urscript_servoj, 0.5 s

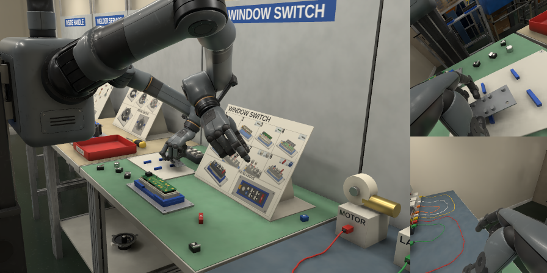R joints 115 84 -125 126 -105 106 24, 397 -377 245, 44 -46 -77, -71 -70 1, 45, tips 17 4 124, 27 88 125, 6 44 75, -13 40 66. L joints 76 33 -109 39 -53 96 25, 542 206 36, -2 14 -99, 99 17 0, 19, tips 17 -21 107, 26 -70 108, 6 -44 69, -13 -41 62. Torso joints 733. Base. Camera -178 -1046 521, 55 79 -26, 82 -57 2
servoj([2.0023, 1.4701, -2.1828, 2.1986, -1.8339, 1.8557, 0.4177]) # right
rq_move(135) # right
set_thumb([0.017, 0.004, 0.124]) # right
set_index([0.027, 0.088, 0.125]) # right
set_middle([0.006, 0.044, 0.075]) # right
set_ring([-0.013, 0.040, 0.066]) # right
servoj([1.3242, 0.5714, -1.9101, 0.6720, -0.9310, 1.6786, 0.4360]) # left
rq_move(204) # left
set_thumb([0.017, -0.021, 0.107]) # left
set_index([0.026, -0.070, 0.108]) # left
set_middle([0.006, -0.044, 0.069]) # left
set_ring([-0.013, -0.041, 0.062]) # left
set_torso([0.733])
set_base([0.000, 0.000, 0.0000])

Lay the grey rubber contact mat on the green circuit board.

servoj([2.0012, 1.4694, -2.1834, 2.1980, -1.8346, 1.8542, 0.4180]) # right
set_thumb([0.017, 0.005, 0.124]) # right
set_ring([-0.013, 0.040, 0.067]) # right
servoj([1.4297, 0.6987, -1.8907, 1.0301, -0.8876, 1.6067, 0.6274]) # left
rq_move(215) # left
set_thumb([0.017, -0.023, 0.107]) # left
set_index([0.026, -0.067, 0.109]) # left
set_middle([0.006, -0.044, 0.070]) # left
set_ring([-0.013, -0.041, 0.061]) # left
set_base([0.000, 0.000, 0.0005])
